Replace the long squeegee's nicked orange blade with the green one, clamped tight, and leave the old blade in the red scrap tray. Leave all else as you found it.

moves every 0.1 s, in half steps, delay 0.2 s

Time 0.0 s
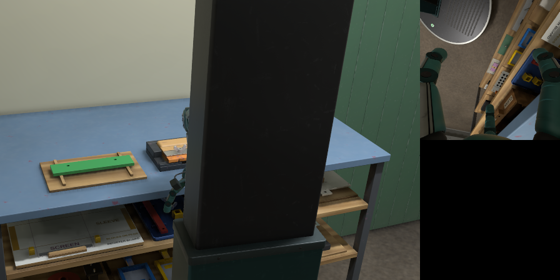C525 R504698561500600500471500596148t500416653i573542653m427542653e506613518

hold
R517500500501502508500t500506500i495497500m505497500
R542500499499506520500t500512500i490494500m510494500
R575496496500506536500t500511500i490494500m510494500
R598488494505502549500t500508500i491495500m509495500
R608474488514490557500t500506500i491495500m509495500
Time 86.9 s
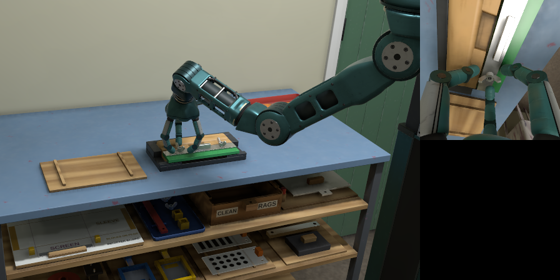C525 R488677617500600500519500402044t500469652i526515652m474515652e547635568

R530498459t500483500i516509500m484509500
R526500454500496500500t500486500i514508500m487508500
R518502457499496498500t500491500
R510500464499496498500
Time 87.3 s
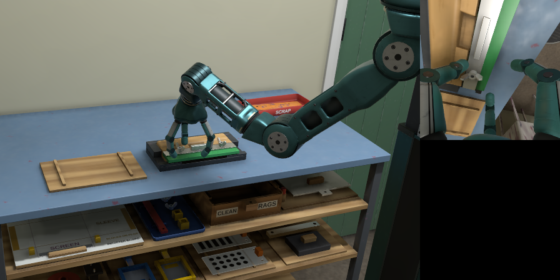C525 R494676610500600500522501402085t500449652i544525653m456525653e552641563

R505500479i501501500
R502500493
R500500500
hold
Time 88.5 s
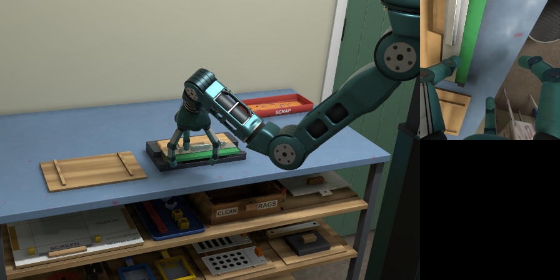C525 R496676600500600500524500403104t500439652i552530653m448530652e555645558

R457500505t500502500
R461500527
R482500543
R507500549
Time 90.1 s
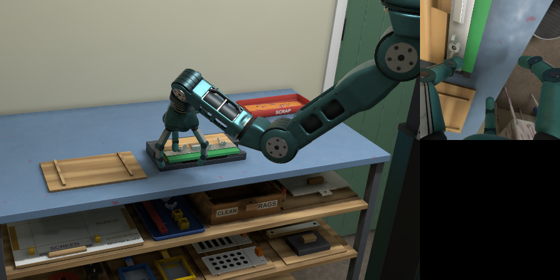C525 R487677600501600500524500403101t500443652i552530653m448530652e549641558

R544500522t500495500
R552500496t500495500
R543502472t500497500
R522502454
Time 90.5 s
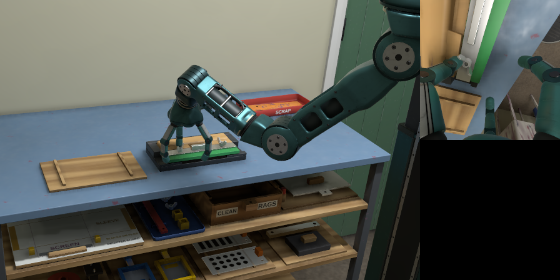C525 R492677606500600500525500403104t500439652i552530653m448530652e551641561

R491502452t500503500
R465500464t500505500
R452500486
R452500513t500504501
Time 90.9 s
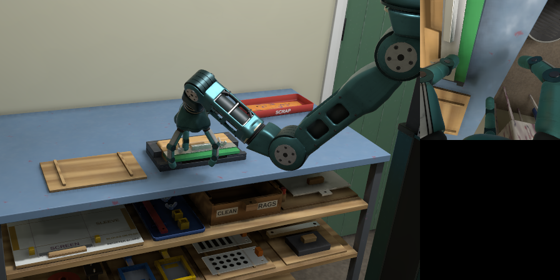C525 R494677598500600500524500403106t500436652i552530653m448530652e555645557

R469500537
R494500549
R520500544t500497500
R542500527
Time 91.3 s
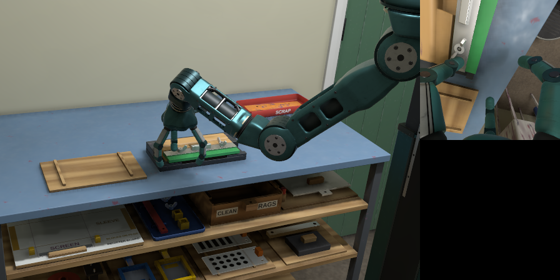C525 R487677601501600500524500403101t500444653i552530653m448530652e549640559

R550500503t500495499
R547502478t500497499
R528502460
R503500456
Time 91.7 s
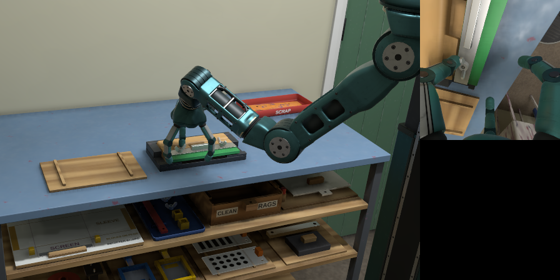C525 R492677606500600500525500403104t500439653i552530653m448530652e553642561

R484500463t500504500
R471500474t500505501
R470500488t500505501
R471500496
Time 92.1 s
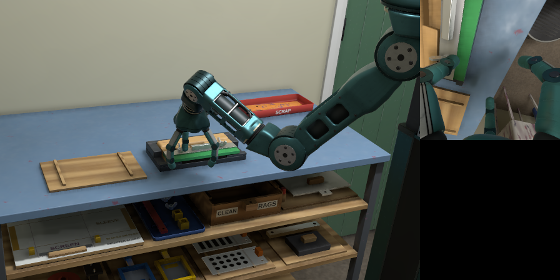C525 R494677598500600500524500403105t500437652i552530653m448530652e555645557

R474500503t500502500
R475500507
R476498511
R481498511t500496500
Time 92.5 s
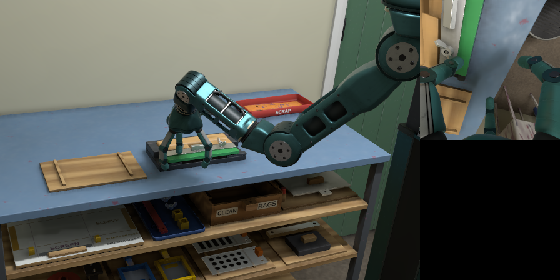C525 R490677597501600500523500403101t500444653i552530653m448530652e551643557

R487500516t500493500
R494500517t500491500
R495500517t500488500
R497500514t500485500
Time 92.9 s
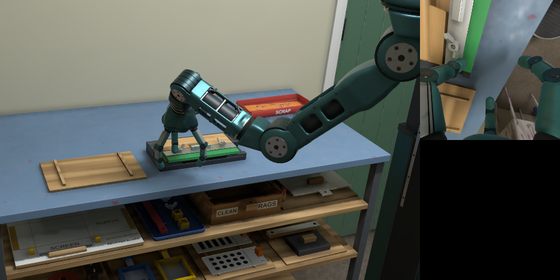C525 R487677598501600500524500403097t500449652i552530653m448530652e549641558

Rt500483499
R498500513t500481499
Rt500479499
Rt500478498
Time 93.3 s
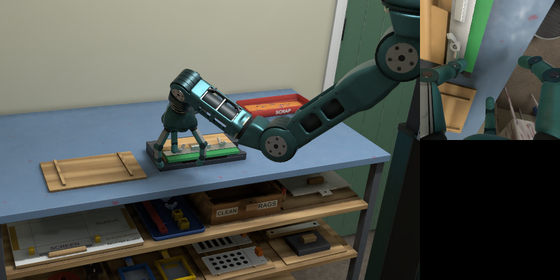C525 R487677599501600500524500403098t500449652i552530653m448530652e549640558

Rt500477498
Rt500477497
Rt500476497
R502500510t500476497
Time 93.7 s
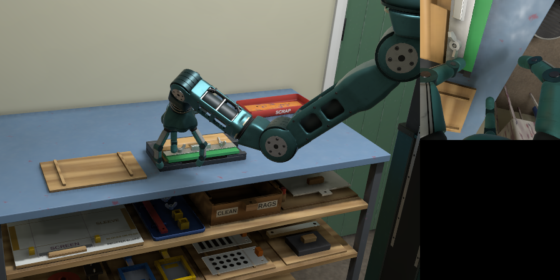C525 R487677598500600500525499403100t500445653i552530653m448530652e549640558

R503500501t500476497
R504498492t500477497
R504498488t500479497
R505486490t500484497
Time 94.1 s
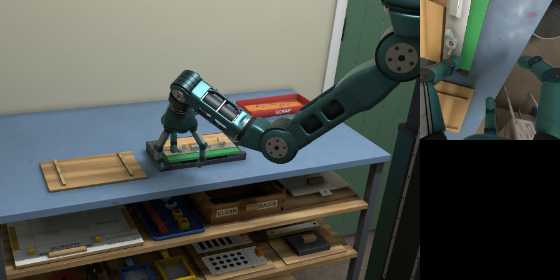C525 R487677597500600499525499403105t500438652i552530653m448530652e549641558

R504464494t500489497
R521456510t500494498
R549468529t500499500
R576488545t500513502
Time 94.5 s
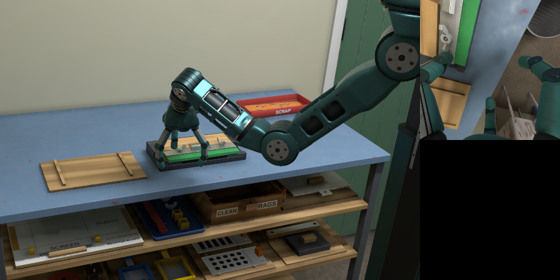C525 R488673594500600500524500403114t500424650i552530653m448530652e550642556

R587496551t500515503
R592498554t500512502
R592500554t500506501
R589500553
